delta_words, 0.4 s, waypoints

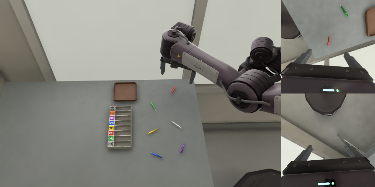R 397 797 654, 0 100 0, -76 0 -65, 110. L 136 766 703, 0 100 0, -90 0 43, 110. Camera 827, -1 78 62, 100 1 0

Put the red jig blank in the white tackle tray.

R down 5 tipaway 0 L down 6 tipaway 0
